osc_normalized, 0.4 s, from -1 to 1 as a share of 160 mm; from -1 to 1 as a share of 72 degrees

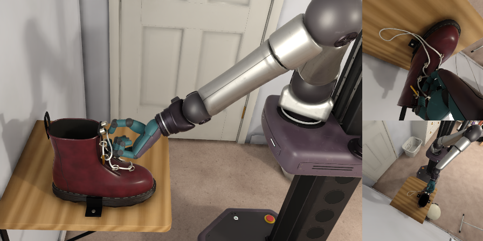R 598 132 190, 99 -2 11, 11 27 -96, 5, tips 18 33 106, 18 62 108, 6 43 74, -10 40 66, -22 39 59. Base. Camera 507 815 748, -10 -80 -59, -99 5 11

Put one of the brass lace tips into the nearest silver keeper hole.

[-0.067, 0.001, -0.006, 0.000, 0.000, 0.000, 0.89, 0.000, 0.000, 0.000, 0.000, 0.000, 0.000, 0.000, 0.000, 0.000, 0.000, 0.000, 0.000, 0.000, 0.000, 0.000, 0.000, 0.000, 0.000]
